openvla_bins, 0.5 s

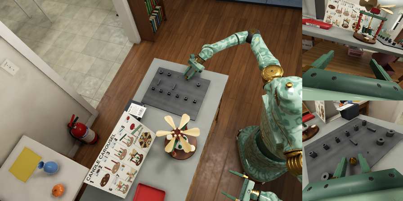R 250 -172 1420, -57 72 39, -55 -69 47, 35. L 415 445 1106, -82 -25 52, 45 -85 29, 110. Base. Camera 1263, -20 -45 -87

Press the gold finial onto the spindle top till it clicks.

128 128 129 128 128 128 0 128 128 128 128 128 128 255 128 128 128
